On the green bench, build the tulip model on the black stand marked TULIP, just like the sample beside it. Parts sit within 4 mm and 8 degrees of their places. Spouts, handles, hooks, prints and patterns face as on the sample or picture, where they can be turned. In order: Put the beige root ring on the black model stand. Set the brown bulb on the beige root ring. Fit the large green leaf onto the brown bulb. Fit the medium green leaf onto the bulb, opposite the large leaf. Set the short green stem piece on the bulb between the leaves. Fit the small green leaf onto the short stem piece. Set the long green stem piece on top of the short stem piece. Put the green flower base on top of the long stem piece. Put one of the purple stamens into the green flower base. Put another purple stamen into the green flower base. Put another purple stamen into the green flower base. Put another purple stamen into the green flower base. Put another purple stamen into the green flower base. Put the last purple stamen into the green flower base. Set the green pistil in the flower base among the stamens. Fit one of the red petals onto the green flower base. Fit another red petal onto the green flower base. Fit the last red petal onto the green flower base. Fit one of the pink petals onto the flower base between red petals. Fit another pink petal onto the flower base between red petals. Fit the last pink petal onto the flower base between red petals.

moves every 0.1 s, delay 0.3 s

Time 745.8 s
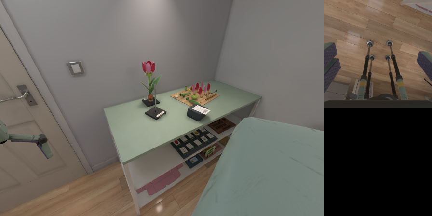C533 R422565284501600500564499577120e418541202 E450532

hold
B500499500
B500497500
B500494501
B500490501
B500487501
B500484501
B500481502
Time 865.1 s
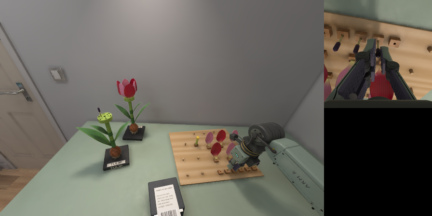C532 R581631335495598519404500473007e595589235 E514531

R500483501
R498492501
R488484503499496500500
R474470505499491499500e501486516
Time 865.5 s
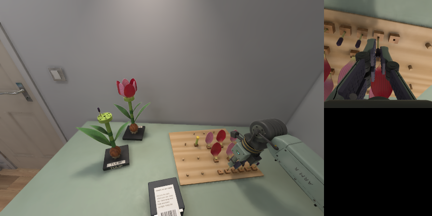C532 R581626336495598519404500473007e595586236 E514531

R459463508499485499500
R449465510498482500500
R442466511498480500500
R440467511498479500500
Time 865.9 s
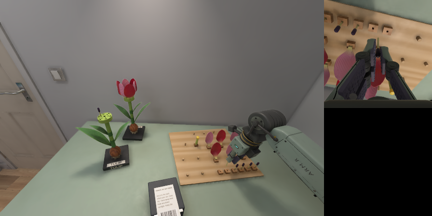C532 R576618337494598518406501467007e595582240 E514531

R440468511498478500500e490466538
R441469512499479500500e486463537
R441470512499480501500e484471540
R440469512499479502500
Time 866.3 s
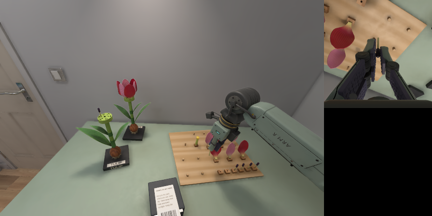C532 R552603341491599514419500442007e594572255 E514531

R440469512500479502500
R442469511500479502500
R441469511500479502500
R440469512501479502500
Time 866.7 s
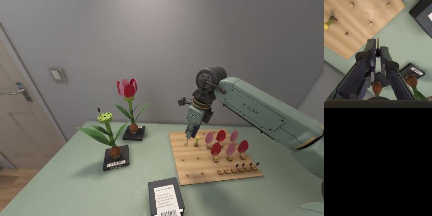C532 R527590346487599508441499419007e587559273 E514531

R441469511501480502500
R441468511501480503500
R442469511501480503500e454492541
R442470512501479503500
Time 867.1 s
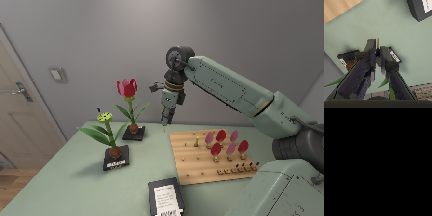C532 R501576351483598504469498405007e574551293 E514531

R439473512501479503500
R438476512502480503500
R437485512501481502500
R437496512500482502500
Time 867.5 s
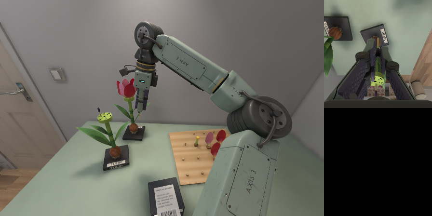C532 R476562356479598498499498400007e553546310 E514531

R447510510500487501500
R462517508500492499500
R481513505500496499500
R493506503500499500500
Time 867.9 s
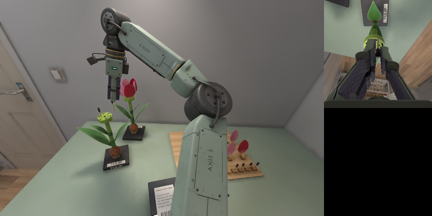C532 R449555361477597492528498404007e527542321 E514531

hold
R501501500
hold
hold
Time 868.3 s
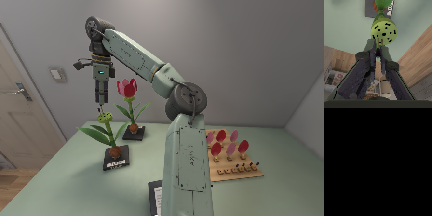C532 R438560363479597489536497407007e517544325 E514531

R501502501
R501503501
R500503501
hold
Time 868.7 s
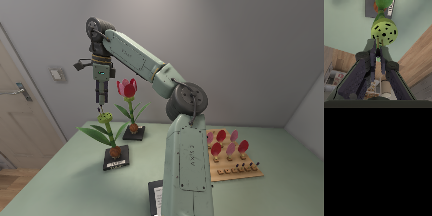C532 R438560363479597490536498407007e517544325 E514531

R500502500
R500503500
R500503500
R500503500
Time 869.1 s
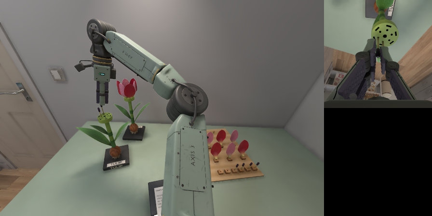C532 R438561363479597490535498407007e517545325 E514531

hold
hold
hold
R500503500
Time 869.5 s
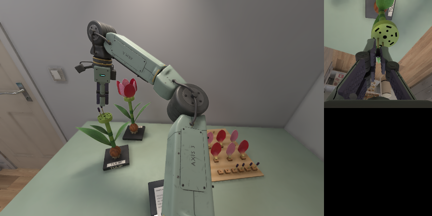C532 R438563363479597490536498407007e518545325 E514531

R501506499
R501506500
R500505500
R499505500
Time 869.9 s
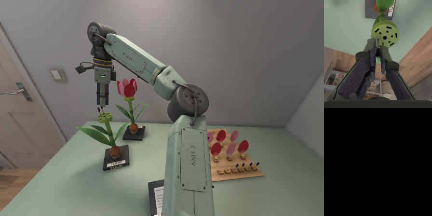C532 R438564363479597490535498407007e519546325 E514531

R500504499
hold
hold
hold
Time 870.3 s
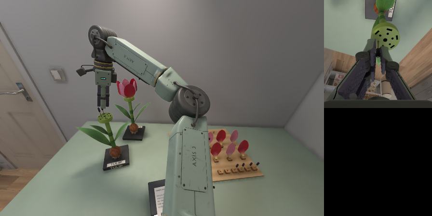C532 R438565363478597490535498407007e520547326 E514531

hold
R500501500500500500508
hold
hold
hold
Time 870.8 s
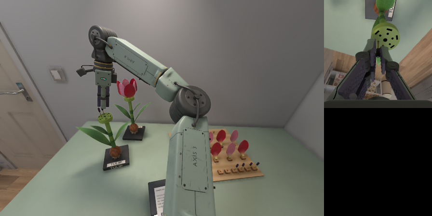C532 R438565363478597490535498406007e520547326 E514531

hold
hold
R504483501
R510469502
R525476499500504499500
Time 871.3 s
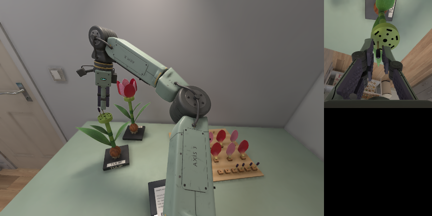C532 R438566363478597490535498406015e520547326 E514531

R541496496500508498504
R555512494500512498500
R560520491500513498500
R561524490500514498500
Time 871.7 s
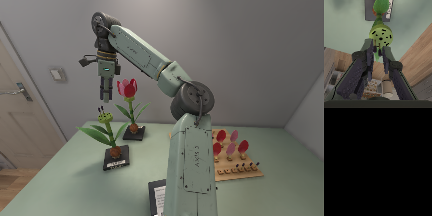C532 R446557363479597491532498405015e521543324 E514531

R561524490500514498500
R562524490500514498500
R563524490500514498500
R563524490500514498500
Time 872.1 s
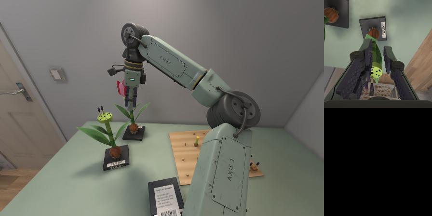C532 R471566359480598496512498401019e546547316 E514531

R563525490500514499500
R561524491500514499500e539505452
R562524491500514499500e534503449
R562523490501514499500
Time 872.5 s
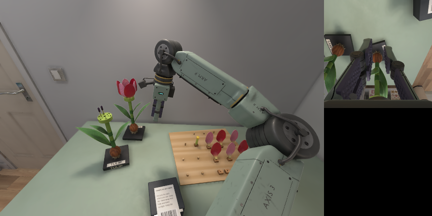C532 R498576355481598501492499400019e568554302 E514531

R562524490501514499500
R562524490501514499500e521512455
R561523490501514499500e516503452
R562523490501514500500e513505453
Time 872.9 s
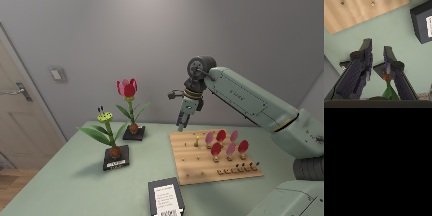C532 R528587350483598507468501405019e586560276 E514531

R563524490501514500500
R563524491501514500500
R561523491501514500500
R561523491502514501500
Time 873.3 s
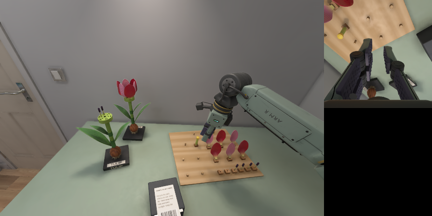C532 R551597346484598511452502413019e591563261 E514531

R560523490502514501500
R562524490501514500500
R561523491501513500500
R562523491502514501500
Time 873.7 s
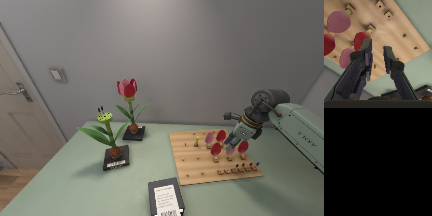C532 R578607342486598516434503425019e594571247 E514531

R561523491502514501500
R552520492502512501500
R541515494501509501500
R523508497501505500500
